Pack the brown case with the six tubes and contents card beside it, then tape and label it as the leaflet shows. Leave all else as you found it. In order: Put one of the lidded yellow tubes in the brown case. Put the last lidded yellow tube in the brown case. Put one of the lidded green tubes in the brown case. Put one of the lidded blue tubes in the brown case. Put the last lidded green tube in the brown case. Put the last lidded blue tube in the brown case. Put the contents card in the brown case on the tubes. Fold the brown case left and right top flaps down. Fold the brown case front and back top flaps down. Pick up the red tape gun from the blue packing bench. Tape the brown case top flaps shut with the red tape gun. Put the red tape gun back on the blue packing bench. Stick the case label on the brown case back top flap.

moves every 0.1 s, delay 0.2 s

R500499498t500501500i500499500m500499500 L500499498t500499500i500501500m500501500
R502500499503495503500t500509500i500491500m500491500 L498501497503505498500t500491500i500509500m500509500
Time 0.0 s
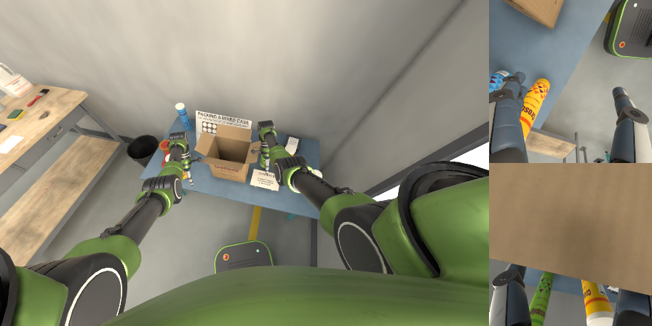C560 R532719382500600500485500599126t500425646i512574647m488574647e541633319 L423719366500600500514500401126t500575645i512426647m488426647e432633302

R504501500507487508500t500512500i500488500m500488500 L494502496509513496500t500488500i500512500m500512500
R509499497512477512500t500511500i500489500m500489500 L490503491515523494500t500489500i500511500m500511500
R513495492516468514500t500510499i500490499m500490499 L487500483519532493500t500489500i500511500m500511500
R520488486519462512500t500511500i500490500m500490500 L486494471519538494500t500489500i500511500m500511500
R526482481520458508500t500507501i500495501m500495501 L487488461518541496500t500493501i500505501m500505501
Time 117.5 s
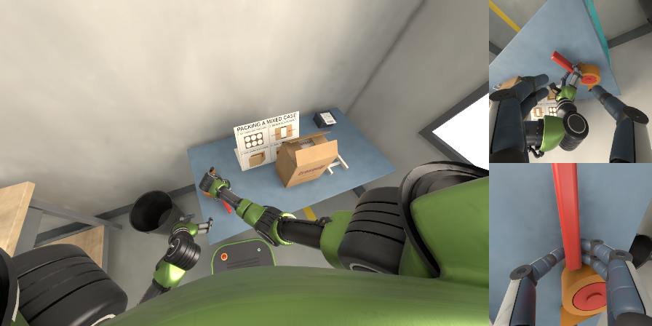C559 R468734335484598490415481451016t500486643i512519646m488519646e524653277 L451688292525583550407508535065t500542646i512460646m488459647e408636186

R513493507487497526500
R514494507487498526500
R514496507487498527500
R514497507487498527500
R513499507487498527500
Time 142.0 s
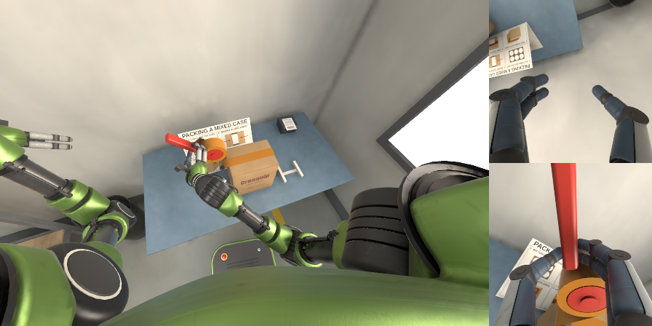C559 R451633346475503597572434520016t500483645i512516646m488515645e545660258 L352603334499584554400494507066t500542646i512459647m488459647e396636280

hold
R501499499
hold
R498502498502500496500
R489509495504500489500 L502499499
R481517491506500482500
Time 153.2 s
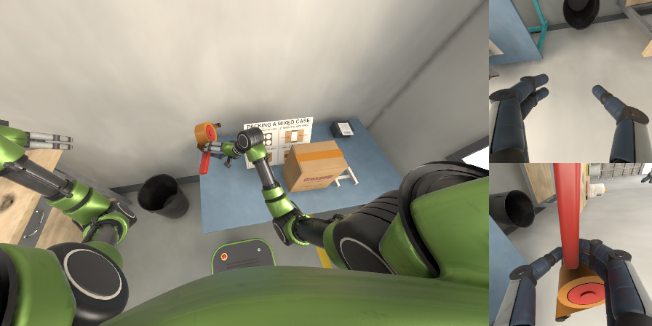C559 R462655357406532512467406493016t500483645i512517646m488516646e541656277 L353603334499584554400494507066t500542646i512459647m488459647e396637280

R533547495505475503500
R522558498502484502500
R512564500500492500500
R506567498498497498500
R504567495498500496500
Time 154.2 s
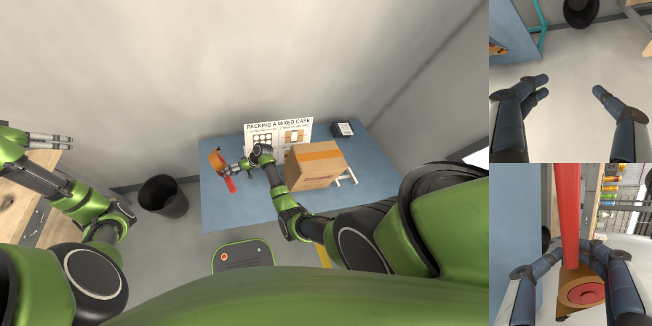C559 R478700350410533472473406478016t500483645i512517646m488516646e545656278 L353603334499584554400494507066t500542646i512459647m488459647e396636279

R501548494502500494500
R498543496503500492500
R496538496505501489500
R493525496507501483500
R490513495508501477500
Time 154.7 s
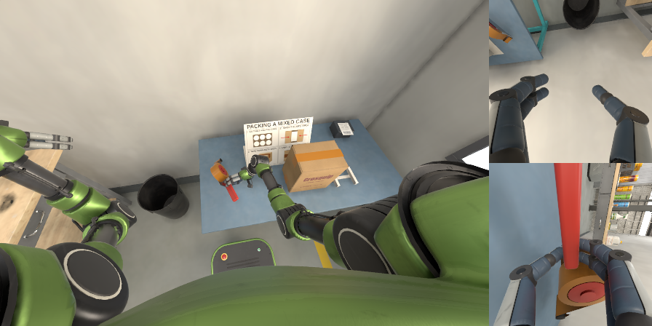C559 R478723347413541471464409479016t500483645i512517646m488516646e543656281 L353603334499584554400494507066t500542646i512459647m488459647e396636279

R488503495509501474500m500483492
R488500494509501473500
R488500495509502473500
R488500495509502472500
R487501495509503472500
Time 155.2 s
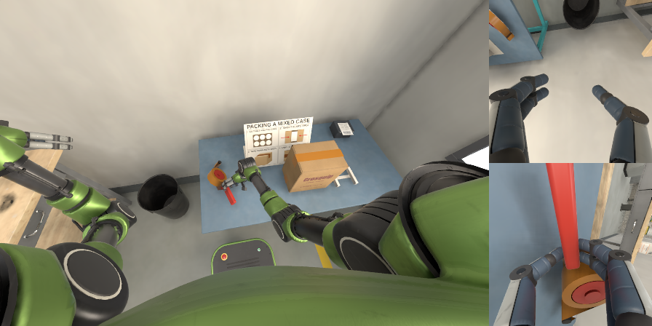C559 R474731346431568477438427471016t500484644i512517646m488517646e539656279 L353603334499584554400494507066t500542646i512459647m488459647e396637280

R487501495509503473500
R488503495508503473500
R488504495508503473500
R488504495508503473500
R489503495508503474500
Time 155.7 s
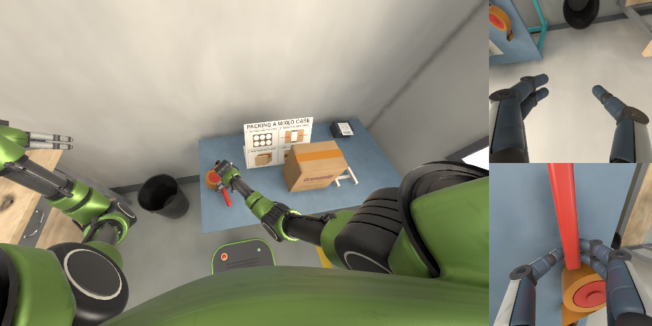C559 R469732344464593489413462467016t500484644i512517646m488518646e529653280 L353603334499584554400494507066t500542646i512459647m488459647e396637280

R491502496507502479500t500520491m500480492
R494500497505501485500
R498500498503501491500
hold
Rm500483493
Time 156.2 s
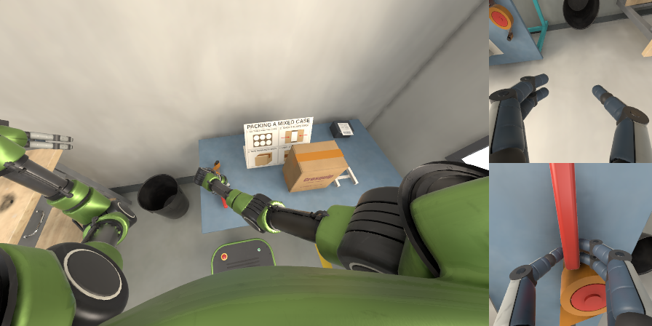C559 R466734343497600500405497468016t500484644i512517646m488517645e512645286 L353603334499584554400494507066t500542646i512459647m488459647e396637280

hold
R501499499
hold
R501500499500500501500t500512496i500491497m500491498
Rt500501500i500499500m500499500
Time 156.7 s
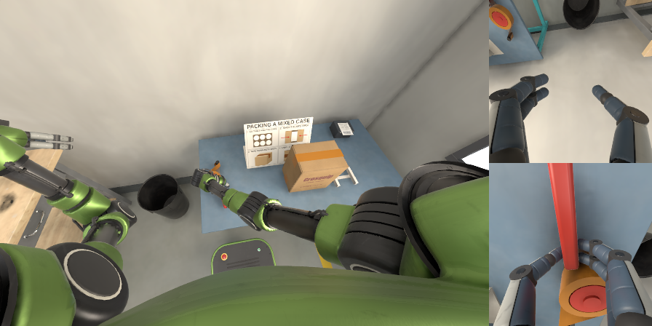C559 R465734343501600501405501469016t500483645i512516646m488516645e510643287 L353603334499584554400494507066t500542646i512459647m488459647e396637280

Rt500499500i500501500m500501500
Rt500498500i500503500m500503500
Rt500497500i500504500m500504500
R501499499t500493500i500507500m500507500
Rt500493500m500506501
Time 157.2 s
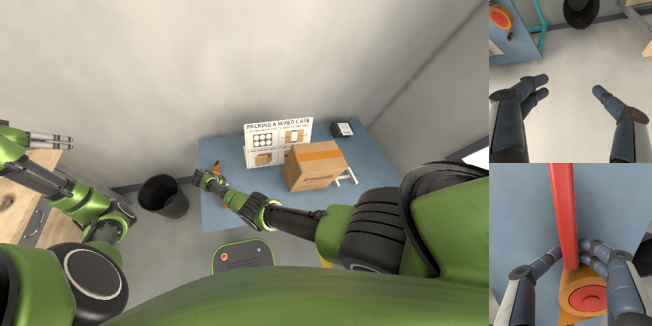C559 R465735343500600501405500469021t500481645i512519646m488519645e510644287 L353603334499584554400494507066t500542646i512459647m488459647e396637280

hold
hold
hold
R501493499m500501500
R501482499i500501500
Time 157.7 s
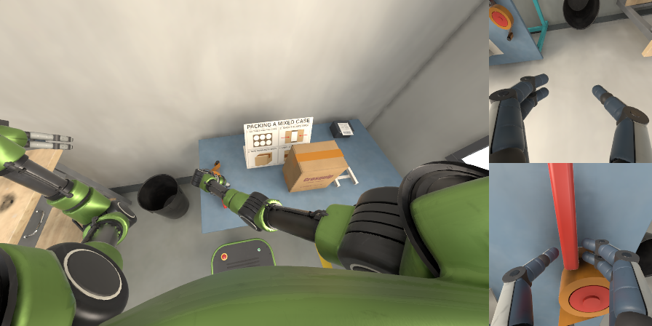C559 R465735343500600501405500469034t500473645i512525646m488525646e510644287 L353603334499584554400494507066t500542646i512459647m488459647e396637280

R502468500
R502455502
R506449509502501502500
R511447519504503504500
R517449528507505506500
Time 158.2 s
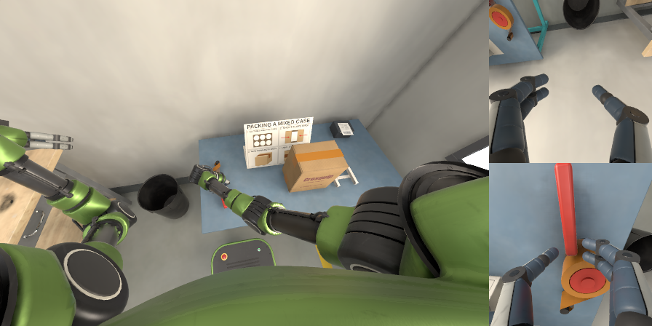C559 R465724343500600501405500469035t500473645i512526646m488526646e514646284 L353603334499584554400494507066t500542646i512459647m488459647e396637280

R523452535509507507500
R528453538510507508500
R531455538510508507500
R532455538510508506500
R532457539510508506500
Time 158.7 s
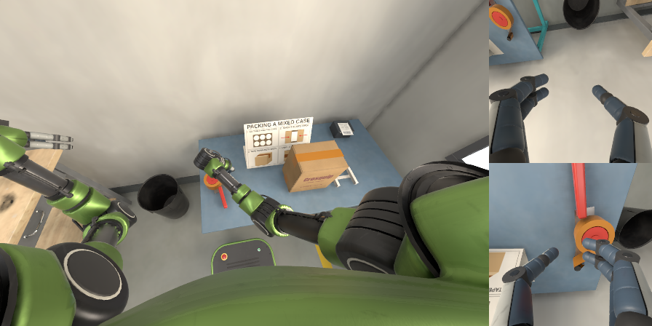C559 R473703356491599512403494476035t500473645i512526646m488526646e521650283 L353603334499584554400494507066t500542646i512459647m488459647e396637280

R532458540509508505500
R533459541509509504500
R531462537508508503500
R527468531506507502500
R520477522505505502500
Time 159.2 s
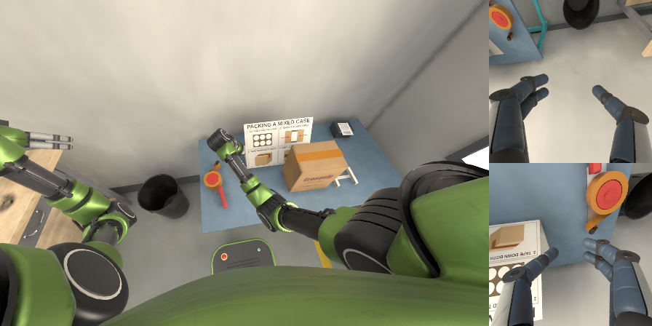C559 R487685373486595527401489487035t500473645i512526646m488526646e526650287 L353603334499584554400494507066t500542646i512459647m488459647e396637280

R513486514
R508493506
R504496502501501500500
hold
hold
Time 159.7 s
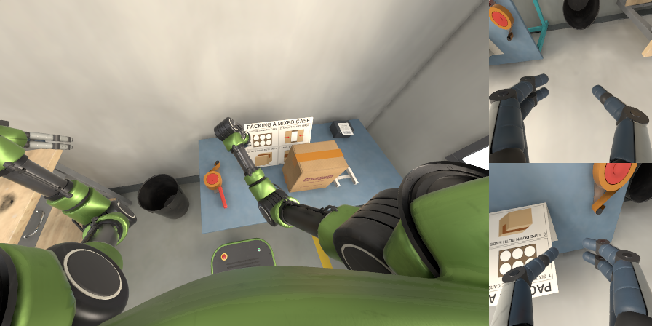C559 R494677381486593533401488492035t500473645i512526646m488526646e528649291 L353603334499584554400494507066t500542646i512459647m488459647e396637280

hold
hold
B501495500
B502486500
B503476500
B505467500
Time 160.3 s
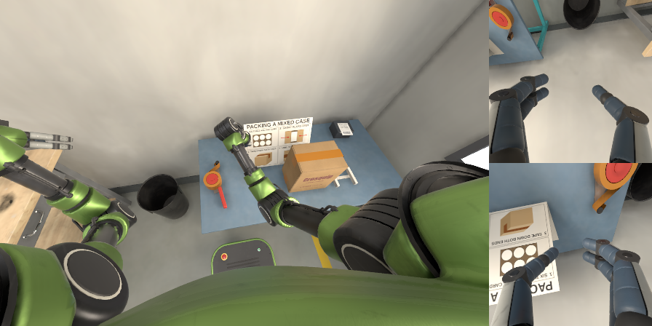C559 R494677381487593533401489492035t500473645i512526646m488526646e528649291 L353604334499584554400494507066t500542646i512459647m488459647e396637280

B506458501
B507450501
B508444501
B509439501
B509435501
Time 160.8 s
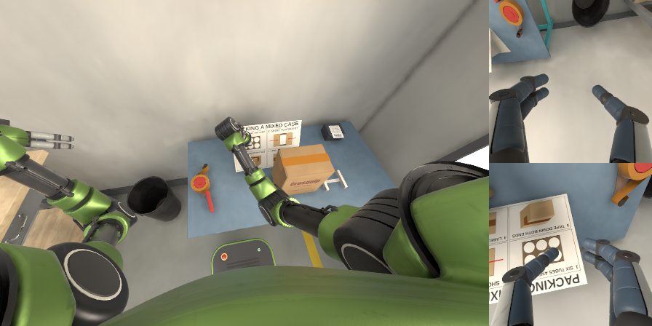C559 R494677381486593533401488492035t500473645i512526646m488526646e526649290 L354603334499584554400494507066t500542646i512459647m488459647e394636279

B509433500
B510433500
B510433501
B509435501
B508438501
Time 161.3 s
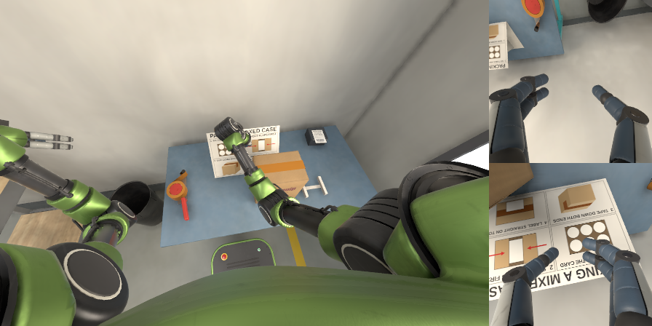C559 R494677381486593533401488492035t500473645i512526646m488526646e524649290 L353603334498584554400494507066t500542646i512459647m488459647e392637279

B508444500
B507450500
B506458500
R499499499 B505466501
B504475501
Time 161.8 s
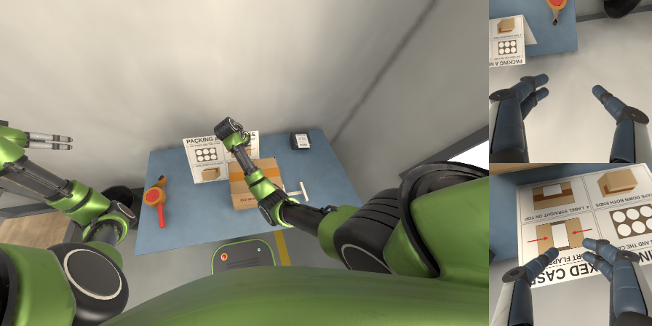C559 R493677381486593533401488492035t500473645i512526646m488526646e524649290 L352603333498584554400493507066t500542646i512459647m488459647e392637279

B502484500
hold
hold
hold
hold
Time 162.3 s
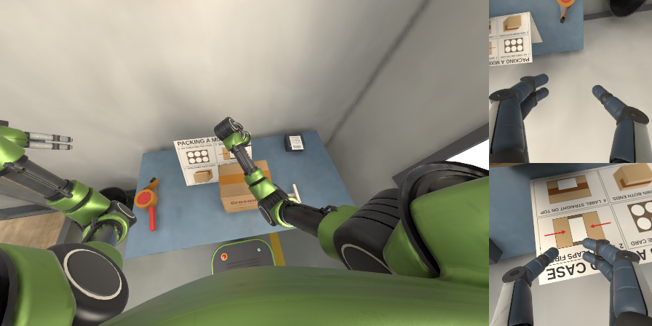C560 R493677381486593533401488492035t500473645i512526646m488526646e527649291 L352603333498584554400493507066t500542646i512459647m488459647e395637279

hold
hold
hold
hold
hold
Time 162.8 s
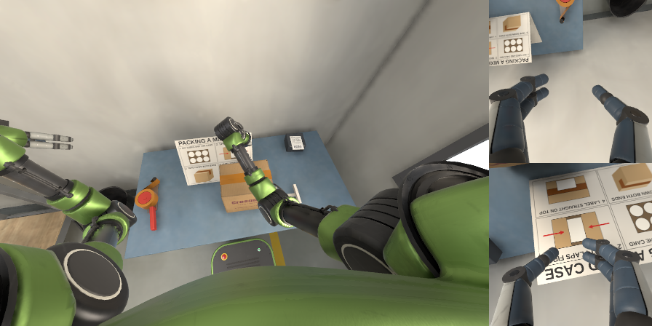C559 R494677381486593533401488492035t500473645i512526646m488526646e528649291 L353603334499584554400494507066t500542646i512459647m488459647e396636280

hold
hold
hold
R504499500500501501500
R515497505502505504500t500502500m500499500
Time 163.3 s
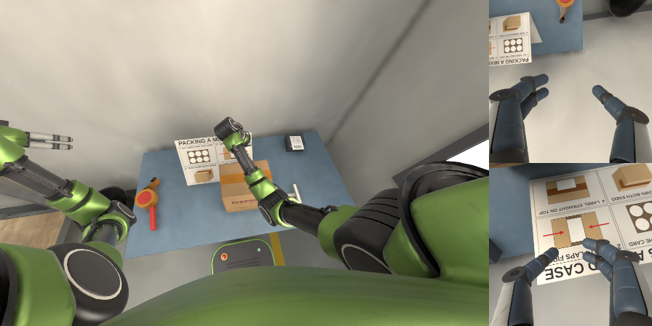C559 R494677381486593533401488492035t500473645i512526646m488526646e528649291 L353603334499584554400494507066t500542646i512459647m488459647e396637280

R529495510504510509500t500507498i500495499m500495499
R545493516507515513500t500501500i500499500m500499500
R557490518509519517500t500507498i500494499m500494499
R564487517510521518500t500499501i500499501m500500501
R566486515510522518500t500503500i500498500m500498500
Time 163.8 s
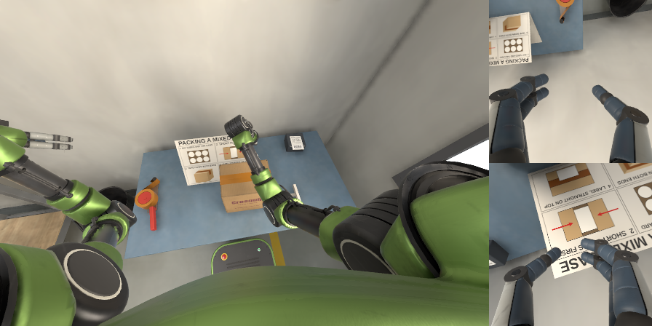C559 R504675385481590540402478503029t500477645i512524646m488523646e532650291 L353603334499584554400494507066t500542646i512459647m488459647e396637280

R567487513511523518500t500497502i500501501m500502501
R566489513512523518500t500498501
R566496514513524518500
R565503517513524518500
R563513519513525517500
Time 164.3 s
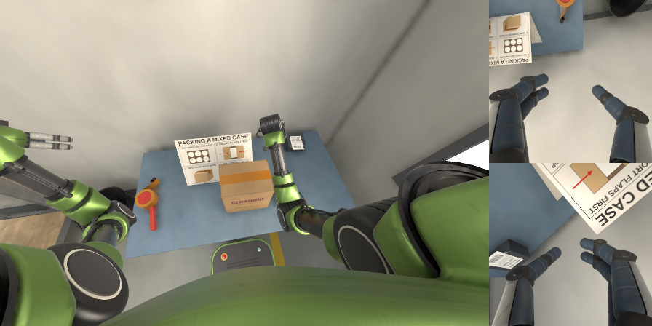C559 R531670392476575561417451527029t500477646i512523646m488523647e544654285 L353603334499584554400494507066t500542646i512459647m488459647e396637280

R560523521513525517500
R555533520512524517500
R551540519511523516500
R549544515510524516500
R549546511510524516500
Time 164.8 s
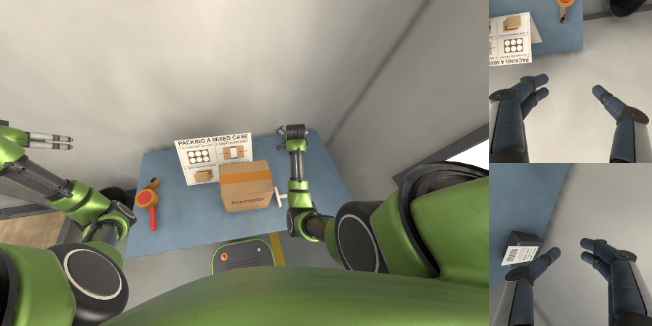C559 R556678400484557581445427540030t500476646i512523647m488523647e551656279 L352603334499584554400494507066t500542646i512459647m488459647e396637280

R549547505510525517500
R550547501510525517500
R550547495510526517500
R548545491509525516500
R542539488508522514500
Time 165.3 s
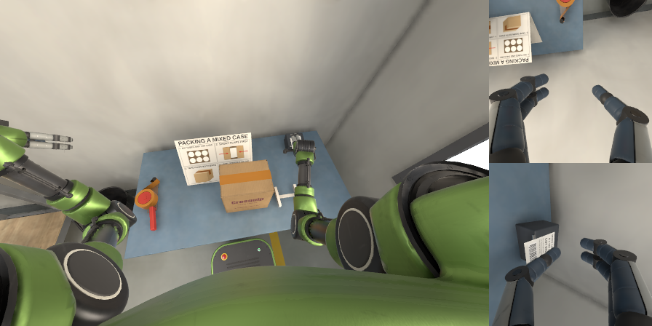C559 R578697404503542591480411542030t500476646i512523647m488523647e555657276 L353603334499584554400494507066t500542646i512459647m488459647e396637280

R533530488506518511500
R522520490504512508500
R513511493502507505500
R506505496
hold
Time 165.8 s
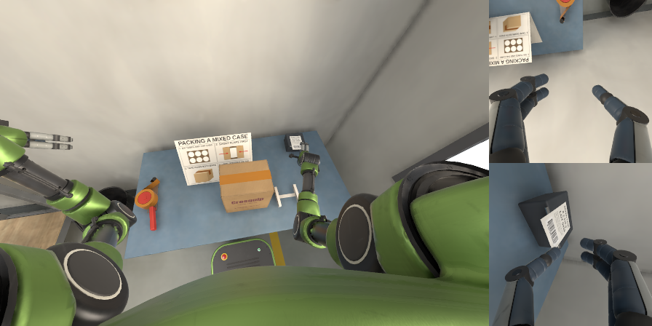C559 R593711400522535591507406534030t500476646i512523647m488523647e557658274 L352603334499584554400494507066t500542646i512459647m488459647e395637280

R501500499500501500500
hold
hold
hold
R499506501
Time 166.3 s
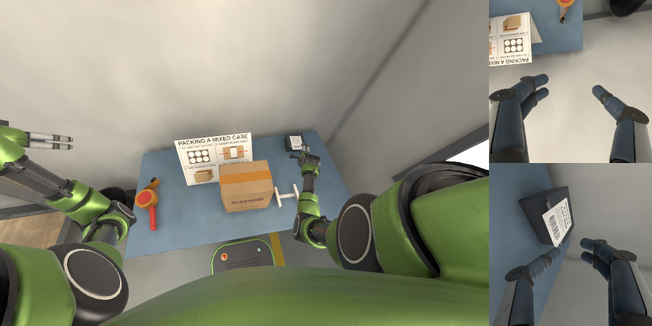C559 R594712399524535591508406534030t500476646i512523647m488523647e557658274 L352603334499584554400494507066t500542646i512459647m488459647e396637280

R498514503
R496523505
R495528507
R495526510
R497522513
R498514516
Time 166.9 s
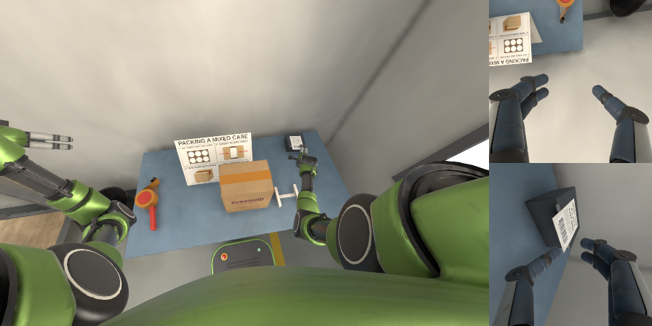C559 R592719402524534591508406533030t500476646i512523647m488523647e558656279 L352603334499584554400494507066t500542646i512459647m488459647e396637280

R499508516
R499503513
R500500509
R500500504
hold
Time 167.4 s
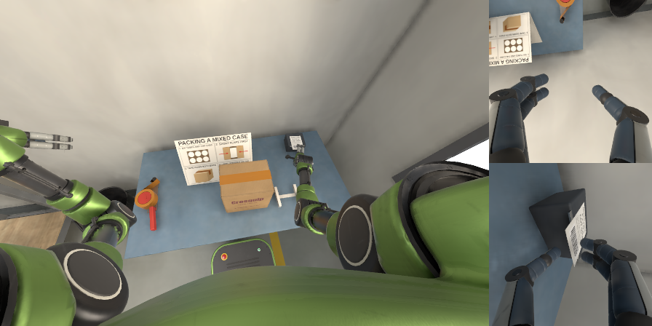C559 R592724407524534591508406533030t500476646i512523647m488523647e559654286 L352603334498584554400494507066t500542646i512459647m488459647e395637280

hold
R500499500501500500500
hold
hold
R501499499
Rt500505500i500495500m500495500
